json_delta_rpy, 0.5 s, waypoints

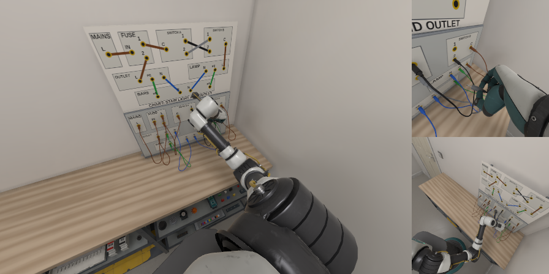R 472 -525 284, 32 -5 -95, -1 -100 4, 0, tips 18 36 106, 19 56 107, 7 45 63, -10 43 56, -22 42 51. Base. Head -44 43. Camera 50 -63 750, 53 -51 -68, -70 -72 0

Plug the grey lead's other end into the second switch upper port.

{"arm": {"position": {"x": 76.5, "y": -80.4, "z": 2.1}, "rotation": {"roll": 2.5, "pitch": -10.5, "yaw": -20.7}, "thumb": {"thumb_x": 2.1, "thumb_y": 17.7, "thumb_z": -10.9}, "index": {"index_x": 4.0, "index_y": -16.1, "index_z": -11.0}, "middle": {"middle_x": 0.0, "middle_y": 0.1, "middle_z": 0.0}, "ring": {"ring_x": 0.7, "ring_y": -0.6, "ring_z": 0.6}, "little": {"little_x": 0.7, "little_y": -0.8, "little_z": 0.6}}, "base": {"forward": 0.3, "left": -0.1, "turn_left": 0.0}}
